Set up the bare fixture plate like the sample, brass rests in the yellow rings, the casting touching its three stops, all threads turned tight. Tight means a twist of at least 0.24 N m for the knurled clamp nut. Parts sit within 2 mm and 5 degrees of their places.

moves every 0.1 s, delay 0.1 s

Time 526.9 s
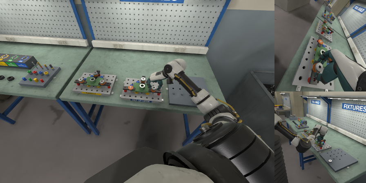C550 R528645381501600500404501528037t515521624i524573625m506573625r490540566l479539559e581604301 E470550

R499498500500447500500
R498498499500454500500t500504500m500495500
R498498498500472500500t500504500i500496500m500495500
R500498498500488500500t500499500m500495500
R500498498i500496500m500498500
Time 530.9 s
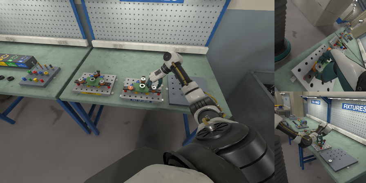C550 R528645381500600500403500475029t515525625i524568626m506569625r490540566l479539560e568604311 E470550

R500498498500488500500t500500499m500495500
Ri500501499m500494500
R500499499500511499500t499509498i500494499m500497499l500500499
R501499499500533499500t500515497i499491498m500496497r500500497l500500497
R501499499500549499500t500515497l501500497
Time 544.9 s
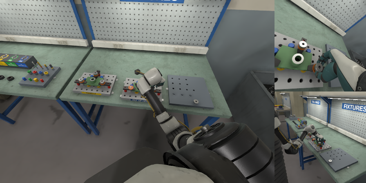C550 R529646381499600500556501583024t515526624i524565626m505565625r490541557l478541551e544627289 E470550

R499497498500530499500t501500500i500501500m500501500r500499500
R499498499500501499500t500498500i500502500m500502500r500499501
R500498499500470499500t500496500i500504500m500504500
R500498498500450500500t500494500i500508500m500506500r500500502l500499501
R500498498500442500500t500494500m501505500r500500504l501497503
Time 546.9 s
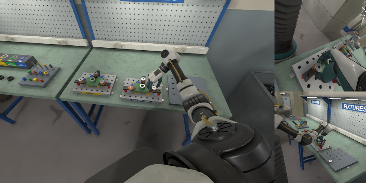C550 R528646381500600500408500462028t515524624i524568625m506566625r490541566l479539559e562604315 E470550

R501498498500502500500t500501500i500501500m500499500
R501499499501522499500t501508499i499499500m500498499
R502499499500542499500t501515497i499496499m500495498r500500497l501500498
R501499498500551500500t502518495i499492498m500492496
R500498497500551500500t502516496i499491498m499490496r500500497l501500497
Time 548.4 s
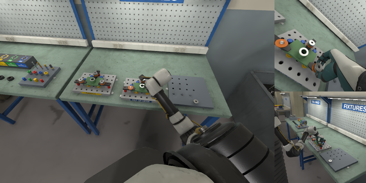C550 R528646381499600500519500598023t514527624i524566626m505564625r490541557l479540552e558624288 E470550

R498499499500560499500
R497498499500547499500
R497498500500525499500
R498498500
hold
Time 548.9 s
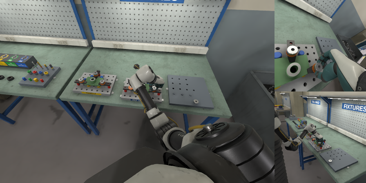C550 R529646381500600499580500560024t514527624i524566625m505564625r490542556l478541551e533625294 E470550

R498498500501500500500
hold
hold
R498498500500503500500t503513497i499493498m501494498r500501500l500501500
R498498500500502500500t501504499i500498499m500498499
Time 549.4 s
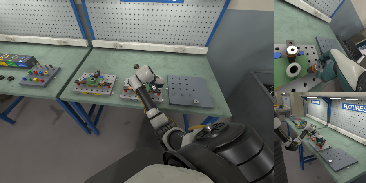C550 R529646381500600500580500560024t515527624i524566625m505564625r490542556l478541551e532625294 E470550

R498498500500482500500t500499500i500501500m500501500r500499500l500499500
R498498500500457501500t500497500i500503500m499503500r500499500l500499500
R499498500501444501500t500495500i500505500m500504500
R500498499501442500500t500494500i500505500m500508499r500500503l500500503
R500498498501441500500t500496500m501507499r500499504l501499503
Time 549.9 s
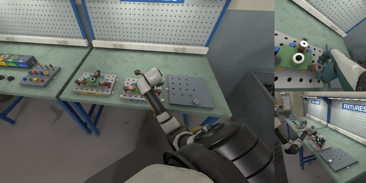C550 R529646381500600500535500594032t515522624i524571625m505569626r490541556l478541551e545627289 E470550

R499497499500443501500t500499500m501503500r500499507l501499506
R498497499500444501500
R498498499500445501500r500500504l501499504
R499498499500449501500r500500502l500500502
R500498500500453501500r500500502
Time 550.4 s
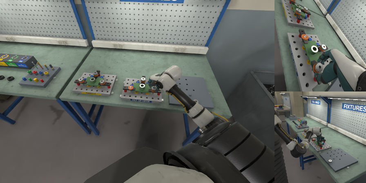C550 R528646381501600500441501581038t515520624i524573625m506573625r490540564l479539558e578613292 E470550

R499498500500455501500l500500501
R499498500500454501500
R499497501500453500500t500501500i500499500m500499500
R499498500500451500500t500505500i500495500m500495500
R499498500500447500500
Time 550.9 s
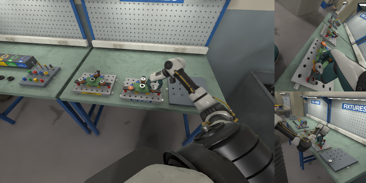C550 R528646381501600500401501513037t515521624i524572625m506573625r490540566l478539559e578604304 E470550

R498498499500454501500t500504500i500495500m500495500
R498498498499472500500t500504500i500495500m500495500
R500498498499487499500t500499500i500495500m500495500
R500498498i500495500m500495500
R501498499501512499500t500505499i499498499m500499499
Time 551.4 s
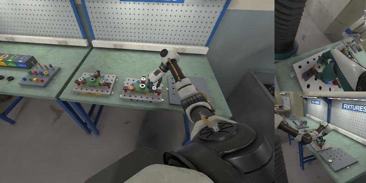C550 R528646381500600499409499459027t515524625i524566626m506566626r490540566l478539559e560603316 E470550

R501499499501534499500t501513498i499496499m500497498r500500498l501500498
R502499499500549500500t502519495i498494498m500494497r500500497
R501498498500552500500i498492498m500492497l501501497
R500498498500551500500t502515496i498491497r500500497
R498498498501548500500i498490497m500491496r500500497l501500498
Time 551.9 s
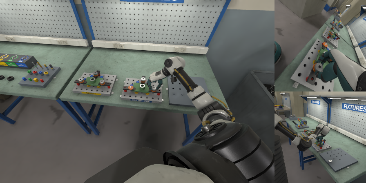C550 R528646381501600499403501522024t514528624i524567626m506566625r490540563l479540557e576604305 E470550

R498498498501547501500r500500497l500500498
R498498499501548501500r500500497l500500498
R499498499501549500500
R499498499501551500500t503515496m500492497r500501497l500501498
R499498499501554500500
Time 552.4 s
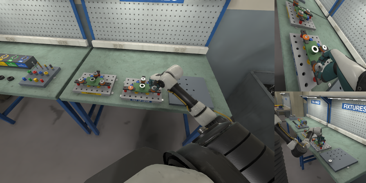C550 R528646381500600500452500588024t514527624i524566625m506566625r490540559l479540554e580611292 E470550

R499498499500556500500
R499498499500558499500r500501499l500501498
R499498499500560499500
R499498499500560499500
R499498499500556499500r499501499
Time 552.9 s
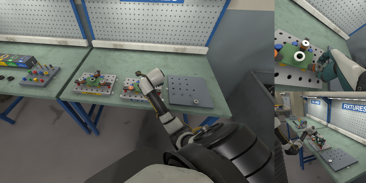C550 R529646381499600500547501588024t515527624i524566625m507566625r490542557l478541551e548627289 E470550

R499497499501537499500
R499497499501516499500
hold
R499498499500501499500
R499498499
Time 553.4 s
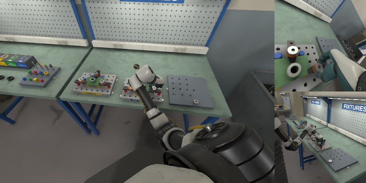C550 R528646381500600500580500560024t514527624i524566625m507566625r490542556l478542551e532625294 E470550

hold
R499498499500502500500t502508498i499495499m500496499
R499498499500504500500t500499500i500499500m500499500
R499498499500492500500t500498500i500502500m500502500
R500498499500468500500t500496500i500504500m500504500
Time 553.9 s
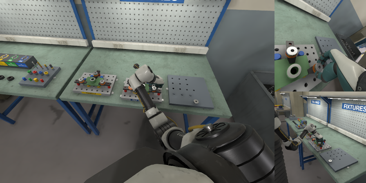C550 R528646381500600500581500558026t514525624i524567626m506567625r490542556l478542551e531625294 E470550

R500498498500449501500t501495500i500507500m500506500r500499502l500499501
R501498498500442500500m500505500r501497503l501497503
R500498499501442500500i500503500m500503500r500499506l501498505
R499498499501442501500r500499504
R499498499500444501500r500500503l500500502
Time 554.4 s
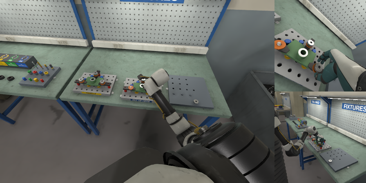C550 R528646381501600500505500600038t515520624i524574626m507573625r490540561l479539555e555625288 E470550

R499498499500445501500r500500502l500500502
R499498499500447501500r500500502
R499498499500451501500r500500502
R499498500500453501500r500500502l501500502
R499497500500454500500r500500502
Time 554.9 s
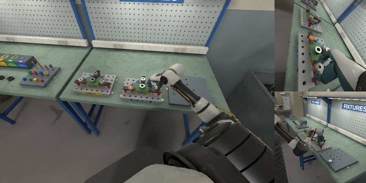C550 R528646381500600500423500564038t515520624i524573626m507573625r490540564l478539557e582608295 E470550

R500497500500454500500l500500502
R499498500500452500500t500504500i500494500m500495500r500500501l500500501
R499499500499449500500
R498498499499449501500t500504500i500494500m500495500
R498497499499463501500t500504500i500494500m500495500
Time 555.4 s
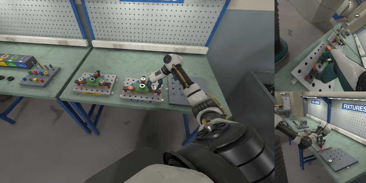C550 R528646381500600500401500485030t515523624i524568626m506569625r490540566l479539559e570605309 E470550

R499497498500480500500i500494500m500495500
R500498498500493499500t500499500i500498500m500495500
R501499498500502499500m500497500
R501499499500522499500t500508499i499494499m500497499r500500499
R502499499501543499500t501515497i499491498m500495498r500500497l500500498
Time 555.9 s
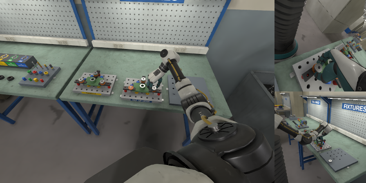C550 R528646381500600499407500463028t515522624i524565626m507565626r490540566l479539559e560603316 E470550

R502499498501552500500t502520495i498489497m499492496l501500497
R501499498500551500500t503517495i498489496m499491496r500500497
R500498498500550500500t504516496r500500497l501501497
R499498498500548500500i498488496m500490496r500500497
R499498498501546501500r500500497l500500498
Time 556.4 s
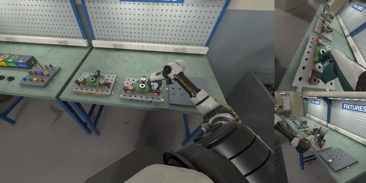C550 R528646381501600499411501546024t513526624i525565626m506565626r490540561l479540555e580605301 E470550

R499498498501548500500t505515496r500500497l500500498
R499498498501551500500
R499498498501553500500t505516496r500501498l500501498
R499498498501555500500
R499498498500557500500
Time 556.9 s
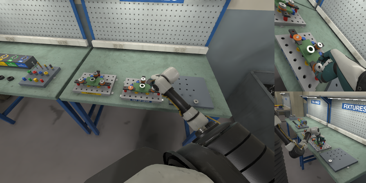C550 R528646381499600500478500598024t514526624i525565626m506565625r490541558l479540552e573617289 E470550

R499498498500559499500r499501499l500501499
R498498499500560499500
R498498499500560499500
R498498498500548499500m500492497r500501499
R498498498500525499500
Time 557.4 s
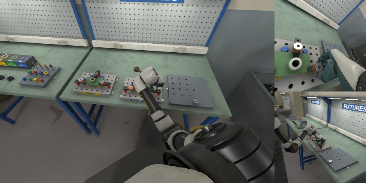C550 R529646381499600500571501570024t514526624i525564626m506565625r490542557l478541551e538626291 E470550

hold
hold
R499498498501504500500t504512497i498492498m500492497
R499498498500503500500t501504499i499497499m500497499
R499498498500486500500t500499500i500501500m500501500
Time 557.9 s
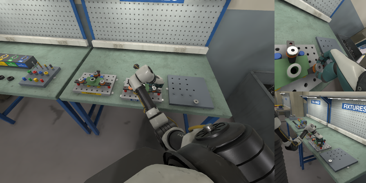C550 R528646381500600500581500559024t513526624i525564626m507566626r490542556l478541551e532625294 E470550

R499498498500466500500t500497500i500503500m500503500
R500498498501454500500t500495500i500505500m500505500
R500498499501452500500t501493500i499508499m500507499r500500503l500499501
R500498499500452500500t501497500m500505499r500499504l501498505
R499498499500452501500i499503500m500502500r500498507l500499504
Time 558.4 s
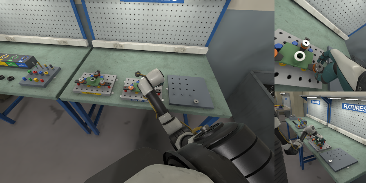C550 R528646381501600500530500596038t514520624i525572625m507573625r490542558l478541552e547627289 E470550

R499498500500452501500t501501500l500499503
R499498500500454501500t501505500i500496500m500495500r500499505l501499505
R499497499500468501500i500495500l501499504
R499497499500483501500i500495500m500495500
Rt500503500i500495500m500495500
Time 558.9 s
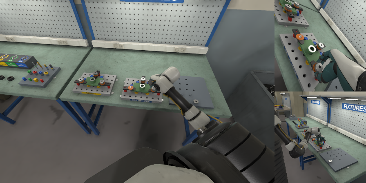C550 R528646381500600500460500592031t515524624i524570625m507570625r490540566l479539559e574616290 E470550

Rt500503500i500495500m500495500
R499499499500500500500i500497500m499500500
R500499499500502500500t501506499i499497499m500497499
R500499499500511500500t502518495i498491497m499491496r500501498l500501498
R499499499500521500500t503529490i498485495m499484494r500500497l501500497
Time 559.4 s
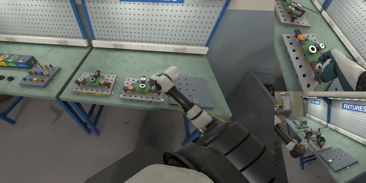C550 R528646381500600500460500592026t515526624i524567626m506568626r490540566l479539559e576614290 E470550

R499499499500526500500t503531488i498484495m499483493r500500497l501500497
R500498500500527500500i497483495m500482493r500500497l501501497
R500498500500528499500t506530488r500500497l501500498
R500498500500528499500r500500497l500500498
R500499499500528499500t509531488r500500497l500500498
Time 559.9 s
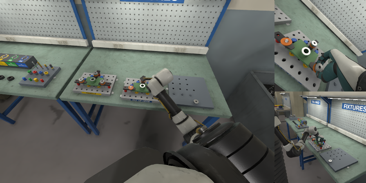C550 R528646381499600500504500600023t511528623i524564625m507567625r490540561l479539555e562623288 E470550

R500499499500527499500
R500499499500528499500r500501497l500501498
R501499499500528499500
R501498499500528499500t511531487
R501498498500527500500t512531487m498482492r500501499l500501499
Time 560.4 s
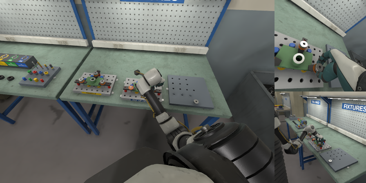C550 R528646381500600500551500586022t510528623i524564625m507566625r490541557l479540552e544627289 E470550

R501498498500528500500
R501498498500526500500
R500498498500517499500t513531488i497484494r499501499
hold
R501498498499502500500t514531487r499501499
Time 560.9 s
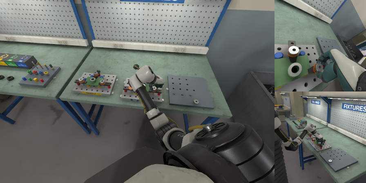C550 R528646381500600501579499561022t510528623i525564625m505566625r490542556l478541551e533625293 E470550

hold
R501498498500501500500
Rt514532487m500483493r500501500
hold
hold
R500498498500503500500t512526491i497487495m500486494
